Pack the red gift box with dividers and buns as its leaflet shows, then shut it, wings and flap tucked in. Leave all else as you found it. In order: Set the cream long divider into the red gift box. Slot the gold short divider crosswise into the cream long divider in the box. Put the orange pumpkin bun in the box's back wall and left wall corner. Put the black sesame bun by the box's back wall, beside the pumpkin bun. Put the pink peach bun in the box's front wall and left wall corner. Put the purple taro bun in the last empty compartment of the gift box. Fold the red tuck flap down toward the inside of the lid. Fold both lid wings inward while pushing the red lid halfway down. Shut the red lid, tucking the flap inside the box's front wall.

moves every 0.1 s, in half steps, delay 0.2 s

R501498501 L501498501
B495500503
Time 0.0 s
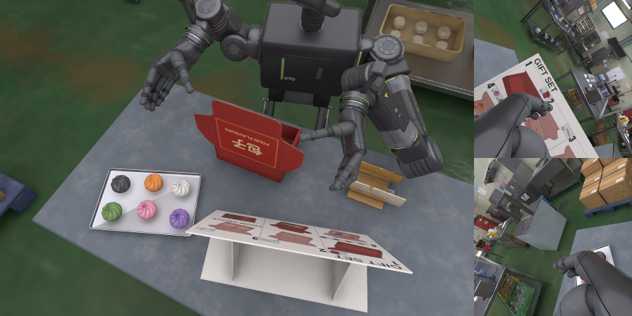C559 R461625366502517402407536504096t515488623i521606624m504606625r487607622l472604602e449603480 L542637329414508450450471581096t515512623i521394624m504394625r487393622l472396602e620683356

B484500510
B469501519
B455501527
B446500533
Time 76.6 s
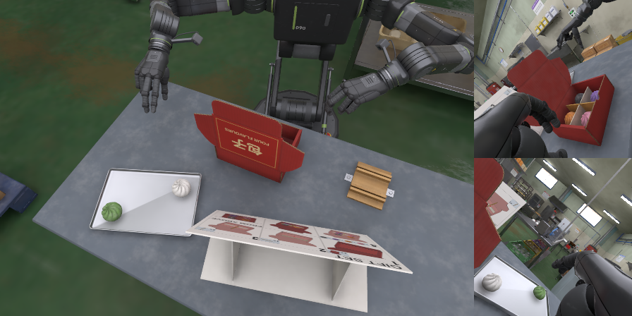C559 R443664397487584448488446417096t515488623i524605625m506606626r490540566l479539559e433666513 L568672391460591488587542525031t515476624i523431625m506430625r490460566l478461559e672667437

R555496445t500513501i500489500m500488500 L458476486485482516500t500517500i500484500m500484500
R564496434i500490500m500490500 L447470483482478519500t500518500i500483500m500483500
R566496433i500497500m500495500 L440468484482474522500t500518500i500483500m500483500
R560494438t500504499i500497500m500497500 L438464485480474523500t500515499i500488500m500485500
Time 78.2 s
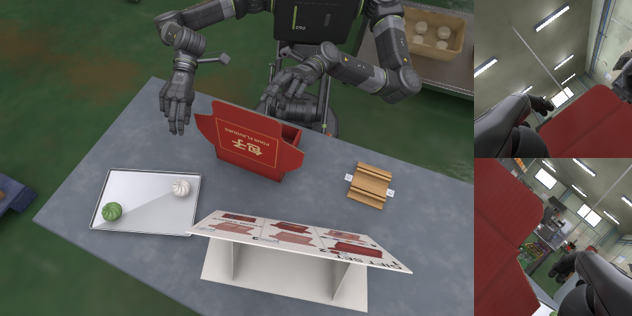C559 R462664375487584447488446417062t515508624i524585625m506585625r490540566l479539559e441668487 L520648375449543425529590531096t515510624i524396625m506396625r490460566l478461559e625685424

L452508479485482516500e427514517
L467508484488488511500e454496509
L486504491494492505500e479490503
hold
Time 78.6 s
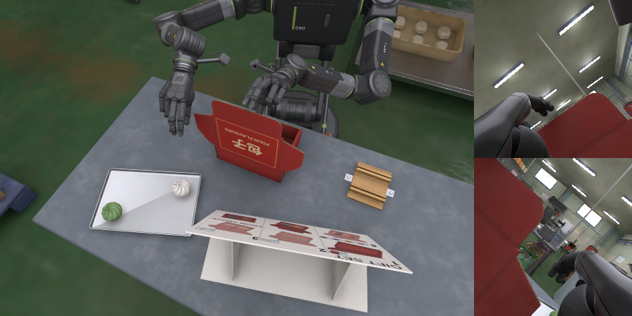C559 R462664375487584447488446417062t515508624i524586626m506585625r490540566l479539559e441669487 L508647370456528415513596525096t515510624i524396625m506396625r490460566l478461559e606690428

hold
hold
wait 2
L504496502
hold
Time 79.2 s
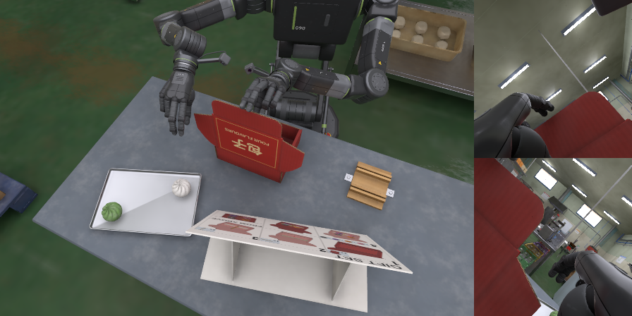C559 R462664375487584447488446417062t515508624i524586626m506585625r490540566l479539559e441669487 L507648369458526413511597523096t515510624i524396625m506396625r490460566l478461559e603689428

hold
L504496502
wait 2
L499510499e501494499
L497524494e504490496
L499526493e506496497
L501518499499500501500
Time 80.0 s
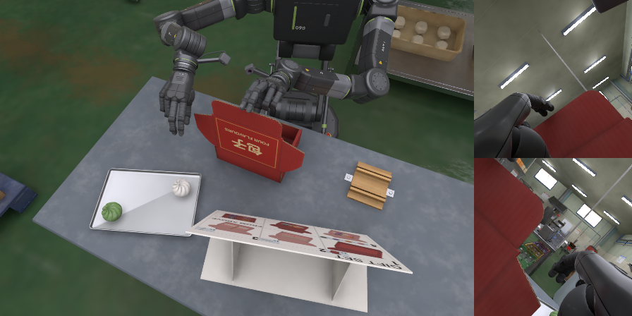C559 R462663375487584447488446417062t515508624i524586626m506585625r490540566l479539559e441669487 L507649368458526413511597523096t515510624i524396625m506396625r490460566l478461559e604689428

L505512506494500503500
L509510513488500505500
L509510516485500508500
L509512516484500509500i500505502
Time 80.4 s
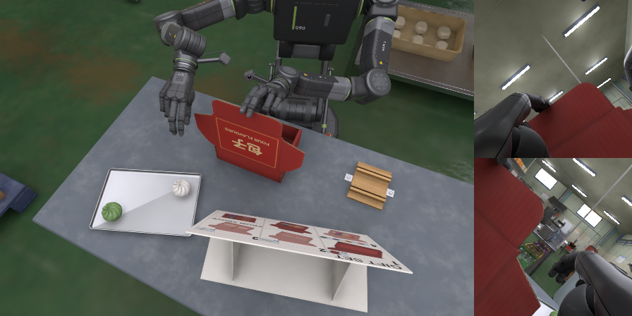C559 R462664375487584447488446417062t515508624i524586626m506585625r490540566l479539559e441669487 L507653368457523412510597521096t515510624i524393623m506396625r490460566l478461559e605689428

L508514512484500506500i500506502
L507516507486500505500i500508503
L504516504487500506500i500510503
L504518504487500506500i500512504
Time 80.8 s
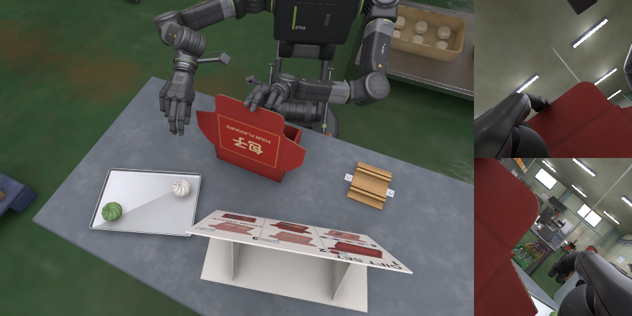C559 R462663375487584447488446417062t515508624i524586626m506585625r490540566l479539559e441669487 L508654371456511411505599510096t515510624i524390622m506395625r490460566l478461559e606694429

L504520507i500514504
L507522510i499515505
L508524512i499518506
L508530512i499521506
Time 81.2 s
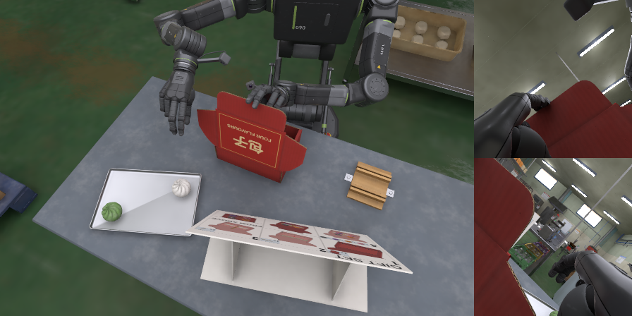C559 R462663375487584447488446417062t515508624i524586626m506585625r490540566l479539559e441669487 L509655372456503410501600503096t515510624i524388622m506394625r490460566l478461559e606696430

L509540516i499524507m500504501
L512552519504500496500m500506501e518526508
L513564523516500491500m500507501e525530510
L517558528523500487500e526526509
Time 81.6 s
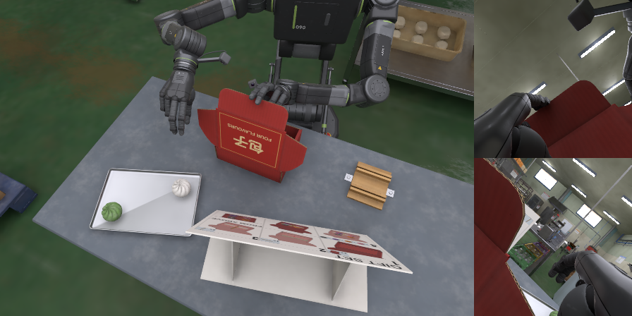C559 R462663376487584447488445417062t515508624i524586626m506585625r490540566l479539559e441669486 L511657377456502410500600502096t515510624i524387621m506392625r490460566l478461559e608699431

L517542531528500486500m500499500
L514530528525500486500m500498500
L510524520525500489500m500498500
L508524512525500489500i500506501
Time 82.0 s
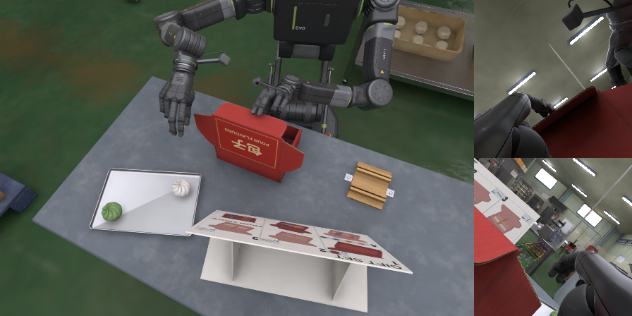C559 R462664375487584447488446417062t515508624i524586626m506585625r490540566l479539559e441669486 L513669381456519412508598517094t515510624i524404627m506397626r490460566l478461559e613704432

L504522504528498486500
L503520500529498485500i500505501
L501512499520500490500
Li499505501
